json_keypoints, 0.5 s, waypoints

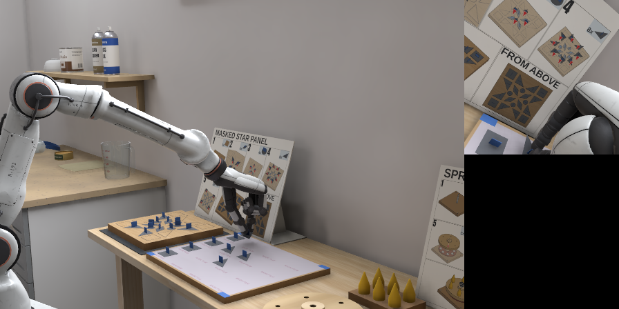R 667 -277 63, 11 -4 -99, 89 -44 12, 0, tips 21 56 176, 24 73 178, 9 62 97, -14 57 87, -30 57 78. Base. Camera -714 -1311 563, 78 61 -17, 61 -79 -3
{"arm": {"points": [653.3, -272.0, 182.4, 657.7, -272.5, 62.1, 675.5, -281.4, 64.4], "thumb": [21.5, 56.1, 176.4], "index": [24.0, 73.4, 178.2], "middle": [8.7, 62.0, 97.3], "ring": [-14.0, 57.4, 86.9], "little": [-29.8, 57.2, 78.0]}, "base": [0.0, 0.0, 0.000]}

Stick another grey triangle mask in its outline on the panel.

{"arm": {"points": [680.8, -155.9, 200.4, 685.0, -156.5, 80.0, 702.7, -165.4, 82.3], "thumb": [22.3, 65.4, 173.7], "index": [25.3, 64.7, 175.3], "middle": [9.7, 63.1, 89.3], "ring": [-13.9, 58.9, 80.5], "little": [-30.4, 59.3, 72.0]}}
